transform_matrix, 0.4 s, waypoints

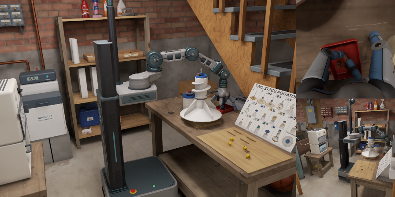R 689 -51 19, 0 -1 -100, 73 68 0, 17, tips 0 -18 157, 98 0 156, 0 18 157, -97 0 155. Base. Camera -402 -1599 712, 29 90 -31, 95 -32 -5
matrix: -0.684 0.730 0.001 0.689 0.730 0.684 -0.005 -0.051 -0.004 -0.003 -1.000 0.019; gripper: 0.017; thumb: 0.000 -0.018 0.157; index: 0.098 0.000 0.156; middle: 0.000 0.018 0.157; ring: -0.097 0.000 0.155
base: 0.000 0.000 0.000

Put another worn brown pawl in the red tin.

matrix: -0.684 0.729 0.003 0.690 0.729 0.684 -0.005 -0.050 -0.006 -0.002 -1.000 0.020; gripper: 0.033; thumb: 0.000 -0.027 0.157; index: 0.111 0.000 0.148; middle: 0.000 0.027 0.157; ring: -0.110 0.000 0.148
